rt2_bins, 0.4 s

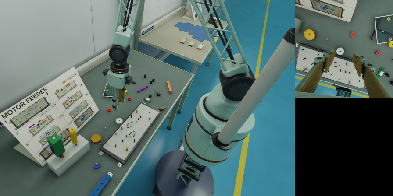R 543 189 945, 0 -1 -100, 19 -98 1, 66. Base. Camera 120 810 1705, 28 -68 -68, -86 -49 13

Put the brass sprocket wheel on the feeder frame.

0 135 197 101 129 128 176 159 128 128 128
